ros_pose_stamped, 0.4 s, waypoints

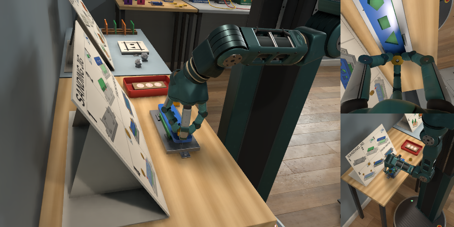R 120 -297 53, 1 0 -100, 58 81 1, 21, tips 0 -19 150, 17 10 150, -15 9 150. Base. Camera 673 -388 432, -86 8 -51, 5 100 9
pose: {position: {x: 0.1197, y: -0.2971, z: 0.0532}, orientation: {x: 0.305, y: 0.952, z: 0.002, w: 0.003}}
gripper: {position: 0.0210}
thumb: {thumb_x: 0.0000, thumb_y: -0.0193, thumb_z: 0.1499}
index: {index_x: 0.0168, index_y: 0.0097, index_z: 0.1501}
middle: {middle_x: -0.0153, middle_y: 0.0088, middle_z: 0.1496}
base: {forward: 0.0000, left: 0.0000, turn_left: 0.000}

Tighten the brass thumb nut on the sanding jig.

pose: {position: {x: 0.1194, y: -0.2962, z: 0.0531}, orientation: {x: 0.680, y: 0.733, z: 0.004, w: 0.000}}
gripper: {position: 0.0298}
thumb: {thumb_x: 0.0000, thumb_y: 0.0147, thumb_z: 0.1260}
index: {index_x: -0.0247, index_y: -0.0140, index_z: 0.1107}
middle: {middle_x: 0.0237, middle_y: -0.0132, middle_z: 0.1126}
